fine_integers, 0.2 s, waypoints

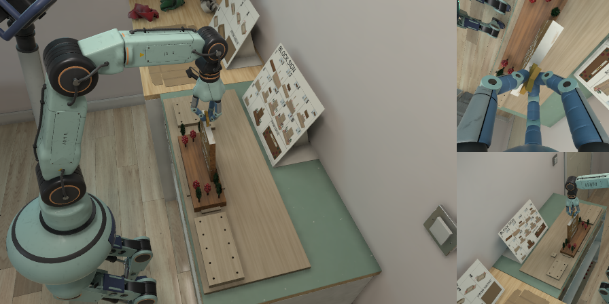R 422 91 278, -4 0 -100, 100 -1 -4, 3, tips 0 -14 147, 6 5 146, -6 5 145. Base. Camera 257 -720 1033, 18 64 -74, 97 -25 2
42181,9149,27830,-22154,-21877,531,344,0,-1410,14700,577,474,14580,-582,486,14532,0,0,0

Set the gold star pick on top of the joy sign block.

42173,9105,27405,-22172,-21867,522,0,0,-810,14400,-23,124,14230,-33,86,14182,-2,4,0
